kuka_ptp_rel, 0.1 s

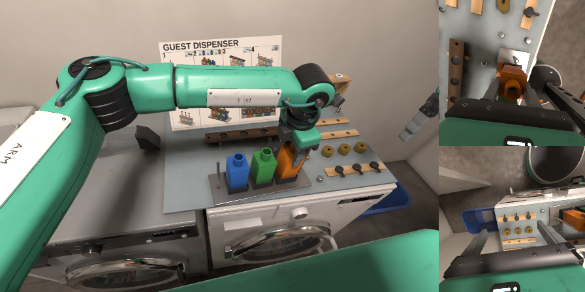R joints 28 123 -30 121 115 -77 12, 350 -537 244, 0 0 -100, 0 100 0, 110. L joints 94 -16 -93 80 -87 80 7, 431 -278 133, 1 -11 -99, -100 -2 0, 50. Torso joints 630. Base. Camera 130 -19 567, 64 -13 -76, -20 -98 0

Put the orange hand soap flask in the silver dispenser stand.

L: PTP_REL {A1 -0.22, A2 -0.04, A3 -0.26, A4 0.05, A5 -0.19, A6 -0.23, A7 0.10}
L: GRIP(37.5)
